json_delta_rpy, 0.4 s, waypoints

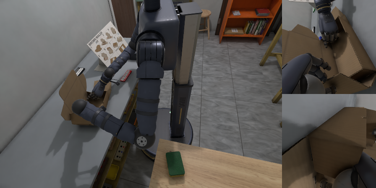R 517 8 787, 81 -3 -59, -3 100 -9, 0, tips 18 32 122, 24 46 124, 4 43 122, -12 47 122, -28 88 110. L 475 238 891, 39 8 -92, -18 98 1, 22, tips 15 -36 124, 20 -90 128, 4 -56 126, -12 -72 122, -28 -74 109. Base. Camera 54 734 1583, 10 -67 -73, -99 -2 -12

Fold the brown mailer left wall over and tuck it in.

{"right": {"position": {"x": -2.2, "y": -1.1, "z": -8.7}, "rotation": {"roll": 0.0, "pitch": -1.1, "yaw": 0.6}, "thumb": {"thumb_x": -0.2, "thumb_y": 22.0, "thumb_z": -8.1}, "index": {"index_x": -5.2, "index_y": -10.1, "index_z": -5.2}, "middle": {"middle_x": 0.2, "middle_y": -1.1, "middle_z": -0.7}, "ring": {"ring_x": 0.0, "ring_y": 0.5, "ring_z": -0.3}, "little": {"little_x": 0.2, "little_y": 1.0, "little_z": 0.0}}, "left": {"position": {"x": 5.9, "y": 54.2, "z": -7.4}, "rotation": {"roll": -19.0, "pitch": 13.8, "yaw": 23.5}, "grip": 0.07, "thumb": {"thumb_x": 0.1, "thumb_y": -3.0, "thumb_z": -0.7}, "index": {"index_x": 0.0, "index_y": 9.7, "index_z": -1.8}, "middle": {"middle_x": 0.1, "middle_y": 1.5, "middle_z": -0.6}, "ring": {"ring_x": 0.0, "ring_y": 1.5, "ring_z": 0.0}, "little": {"little_x": 0.1, "little_y": 1.0, "little_z": 0.0}}}
